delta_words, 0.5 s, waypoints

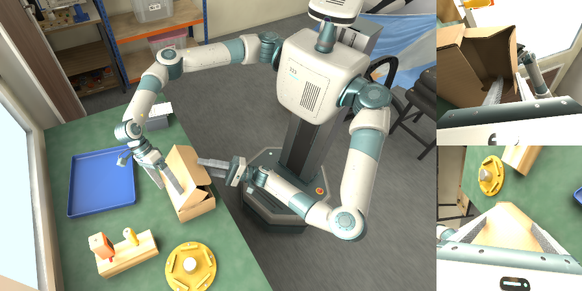R -189 897 511, 45 81 -37, -63 58 51, 128. L -82 865 589, -97 -25 5, 25 -96 12, 36. Base. Camera 1815, -1 78 62, 100 1 0

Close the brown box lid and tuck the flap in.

R right 4 down 4 near 1 tipaway 2 ccw 1 tipleft 2 L right 1 down 19 tipaway 14 tipright 30 open 4 B500500500
